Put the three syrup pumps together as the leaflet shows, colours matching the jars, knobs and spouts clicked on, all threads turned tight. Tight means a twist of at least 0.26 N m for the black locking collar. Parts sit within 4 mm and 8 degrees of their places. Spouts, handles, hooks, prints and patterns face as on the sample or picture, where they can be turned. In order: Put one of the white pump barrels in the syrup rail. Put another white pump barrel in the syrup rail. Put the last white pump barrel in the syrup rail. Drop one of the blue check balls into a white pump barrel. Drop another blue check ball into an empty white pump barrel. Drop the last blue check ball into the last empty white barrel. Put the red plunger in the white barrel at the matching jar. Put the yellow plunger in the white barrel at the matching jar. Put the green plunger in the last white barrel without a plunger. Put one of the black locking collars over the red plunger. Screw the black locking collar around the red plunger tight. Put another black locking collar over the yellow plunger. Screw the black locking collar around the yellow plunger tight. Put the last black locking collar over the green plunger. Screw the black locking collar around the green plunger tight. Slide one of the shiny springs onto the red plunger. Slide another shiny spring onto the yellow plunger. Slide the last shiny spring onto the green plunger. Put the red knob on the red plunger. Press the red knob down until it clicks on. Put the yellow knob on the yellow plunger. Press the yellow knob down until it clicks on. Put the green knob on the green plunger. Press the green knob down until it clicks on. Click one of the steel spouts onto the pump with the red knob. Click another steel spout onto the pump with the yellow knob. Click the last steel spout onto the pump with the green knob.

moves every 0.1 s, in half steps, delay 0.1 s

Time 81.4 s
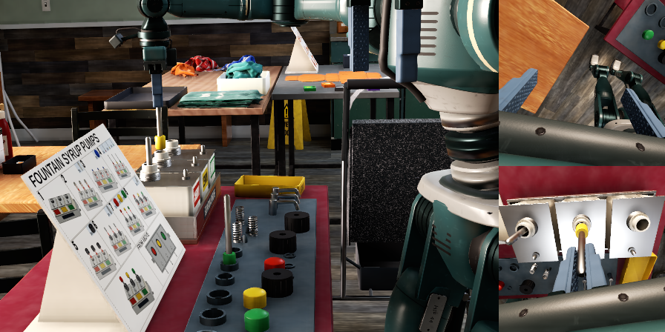C513 R448562670500600501491499600011e523510685 L534524464500600501475499597110e604478438

R500522500
R501520502
R501514502
hold
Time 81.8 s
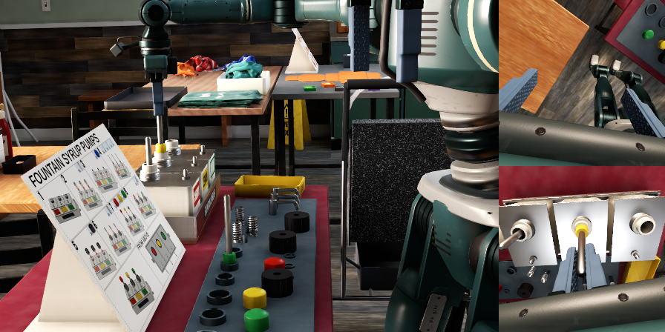C513 R449566670499600500491500600011e523511685 L534524464500600501475499597110e604478438

hold
hold
R500518500
R500534500
R498554501
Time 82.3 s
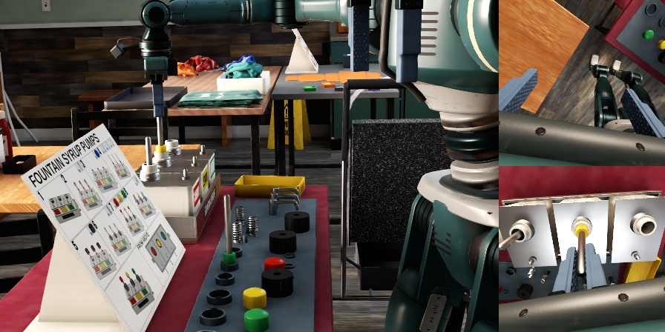C513 R449568670499600500491500600011e523512685 L534524464500600501475499597110e604478438

R498566501
R501562502
R501550502
R501536502
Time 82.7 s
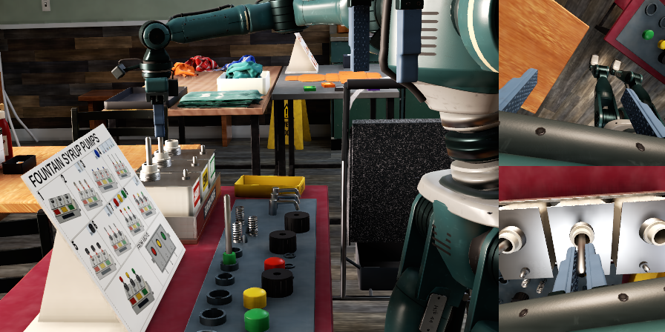C513 R448580670500600500492500600011e522514684 L534524464500600501475499597110e604478438

R500524500
R500514500
hold
hold
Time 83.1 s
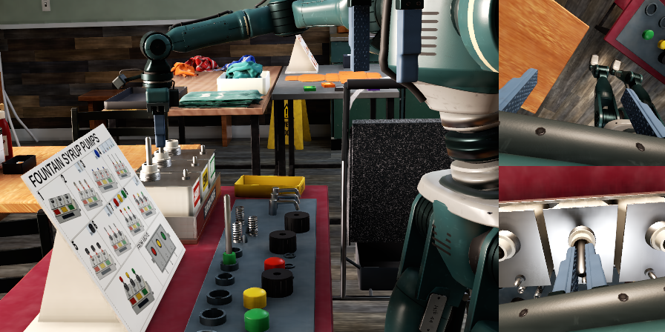C513 R449583670499600500492499600011e522515684 L534524464500600501475499597110e604478438

R499504503
R499502503500500500539
R501500502
R500500500
hold
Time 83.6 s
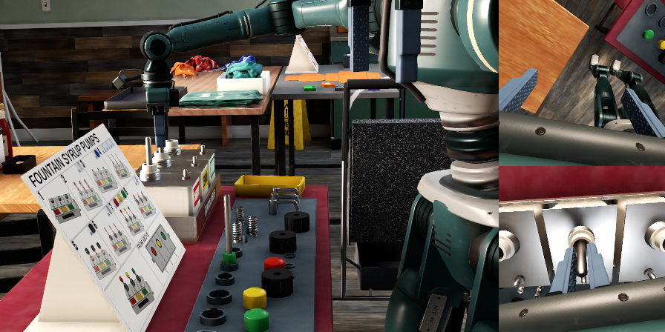C513 R449583670499600500492500600024e522515684 L534524464500600501475499597110e604478438

hold
hold
hold
hold
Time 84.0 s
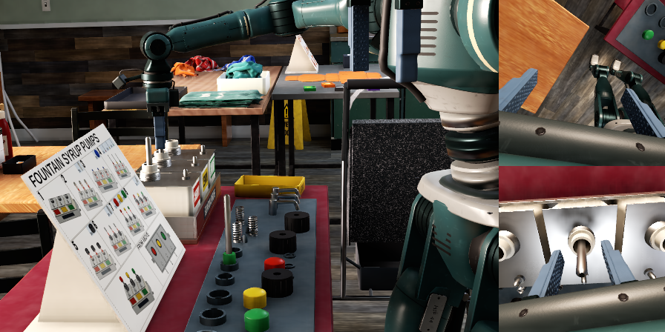C513 R448583670499600500492499600050e522515684 L534524464500600501475499597110e604478438

R500502500500498500500
R500516500500494500500
R500532500499490498500e494500496
R500538500499488498500
R498536501500488500481
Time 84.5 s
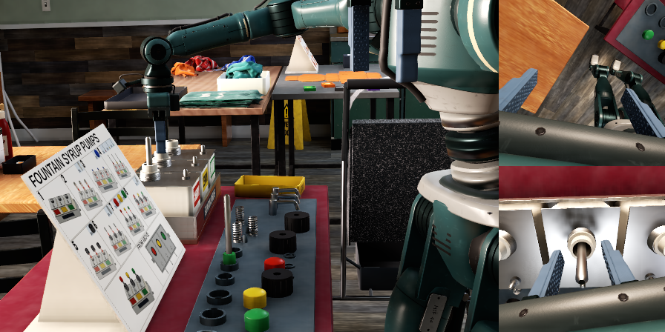C513 R448588670500600500486500599050e520515683 L534524464500600501475499597110e604478438

R501522502
hold
R501502502
R501502502500502500513
